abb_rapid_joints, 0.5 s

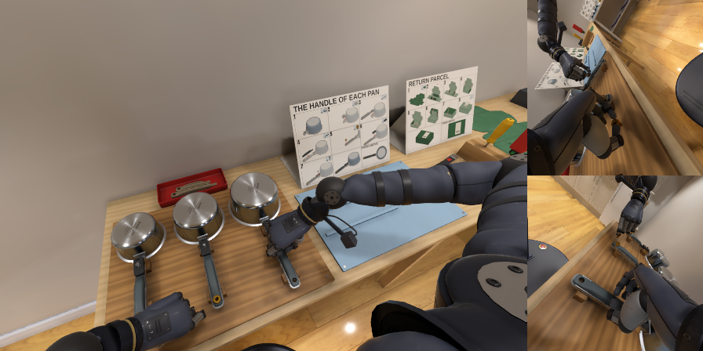R joints 63 71 -94 124 97 -39 -52, 348 -179 835, 3 6 -100, 1 100 6, 0, tips 17 35 106, 19 56 108, 7 43 74, -10 40 66, -22 39 59. L joints 7 53 -49 139 43 -53 -32, 296 88 821, 31 -6 -95, 1 100 -6, 5, tips 17 -32 107, 18 -59 108, 7 -45 63, -10 -43 56, -22 -42 51. Torso joints 690. Base. Head -23 46. Camera 125 -32 1403, 64 -27 -72, -39 -92 0
T_ROB_R: MoveAbsJ [63.3,71.0,-94.2,123.7,96.8,-38.6,-51.7], vmax, fine, tool0;
T_ROB_R: g_MoveTo 0.3;
T_ROB_R: Set_thumb [17.2,34.5,106.5];
T_ROB_R: Set_index [18.5,56.1,108.0];
T_ROB_R: Set_middle [6.7,43.4,73.8];
T_ROB_R: Set_ring [-10.1,39.9,65.6];
T_ROB_R: Set_little [-21.7,39.4,59.2];
T_ROB_L: MoveAbsJ [7.4,53.4,-48.9,139.3,42.9,-52.8,-32.4], vmax, fine, tool0;
T_ROB_L: g_MoveTo 4.9;
T_ROB_L: Set_thumb [16.8,-32.2,107.0];
T_ROB_L: Set_index [18.1,-59.5,108.5];
T_ROB_L: Set_middle [6.6,-44.7,62.8];
T_ROB_L: Set_ring [-10.0,-42.9,56.0];
T_ROB_L: Set_little [-21.7,-42.0,51.0];
Set_torso [690.2];
Set_base [0.0,0.0,0.0];
Set_head [-22.9,45.8];

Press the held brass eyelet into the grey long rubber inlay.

T_ROB_R: MoveAbsJ [61.3,69.8,-94.5,121.3,98.1,-37.3,-54.5], vmax, fine, tool0;
T_ROB_R: g_MoveTo 0.0;
T_ROB_R: Set_thumb [17.3,40.7,106.6];
T_ROB_R: Set_index [18.5,51.1,108.0];
T_ROB_R: Set_middle [6.7,43.5,74.0];
T_ROB_R: Set_ring [-10.2,39.9,65.8];
T_ROB_R: Set_little [-21.4,39.4,59.0];
T_ROB_L: MoveAbsJ [7.5,53.3,-48.9,139.2,43.0,-52.9,-32.4], vmax, fine, tool0;
T_ROB_L: g_MoveTo 0.0;
T_ROB_L: Set_thumb [17.3,-37.3,104.0];
T_ROB_L: Set_index [19.2,-53.4,105.4];
T_ROB_L: Set_middle [6.6,-44.7,62.7];
T_ROB_L: Set_ring [-10.3,-42.5,56.3];
T_ROB_L: Set_little [-21.3,-41.7,51.2];
Set_head [-23.0,45.7];
